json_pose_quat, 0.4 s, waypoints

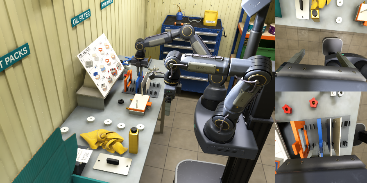R 575 -299 122, 0 0 -100, -100 7 0, 10. L 341 280 291, 0 0 -100, -6 -100 0, 110. Base. Camera 337 1165 918, 14 -83 -54, -98 -18 2
{"right": {"position": [0.575, -0.299, 0.122], "rotation": [0.002, 0.683, -0.731, 0.000], "gripper": 0.010}, "left": {"position": [0.341, 0.280, 0.291], "rotation": [0.002, 0.999, -0.032, 0.000], "gripper": 0.110}, "base": [0.000, 0.000, 0.000]}

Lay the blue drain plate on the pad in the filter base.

{"right": {"position": [0.563, -0.285, 0.224], "rotation": [-0.062, 0.676, -0.730, 0.079], "gripper": 0.000}}
